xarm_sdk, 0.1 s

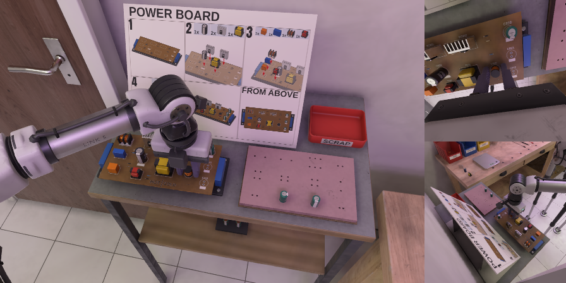R 670 174 46, 0 0 -100, 31 -95 0, 26. Camera 376 -95 675, 49 33 -80, 49 -87 -6
arm.set_servo_cartesian([669.8, 174.4, 46.3, 179.9, -0.3, 18.3])
arm.set_gripper_position(198)

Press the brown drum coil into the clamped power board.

arm.set_servo_cartesian([669.6, 174.4, 45.9, 179.9, -0.1, 18.2])
arm.set_gripper_position(244)
